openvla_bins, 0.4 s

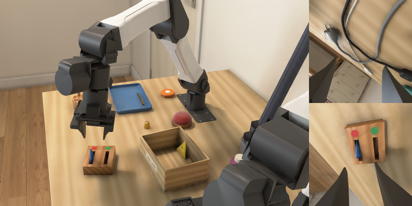R -151 79 920, -11 93 36, 99 9 8, 45. L 71 242 595, -59 66 46, 44 74 -50, 75. Camera 613, 1 -87 -49

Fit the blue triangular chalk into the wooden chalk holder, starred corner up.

142 96 126 96 112 154 153 128 128 128 128 128 128 255
